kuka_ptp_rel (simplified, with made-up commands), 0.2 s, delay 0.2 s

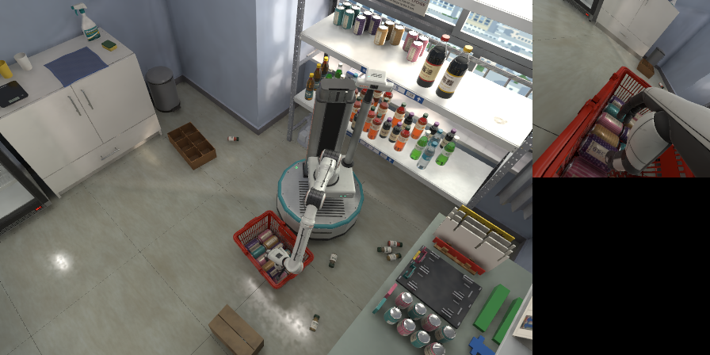R joints 20 75 66 -62 80 120, 561 -337 197, -7 -6 -100, -74 -66 9, 77, tips 21 18 176, 33 115 178, 9 116 178, -14 57 94, -31 55 84. Torso joints 96. Base. Camera 1417 -371 2333, -59 -1 -81, -3 100 1

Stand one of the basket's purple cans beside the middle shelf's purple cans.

PTP_REL {A1 -0.03, A2 4.99, A3 -5.42, A4 -0.03, A5 0.43, A6 -0.44}
GRIP(76.8)
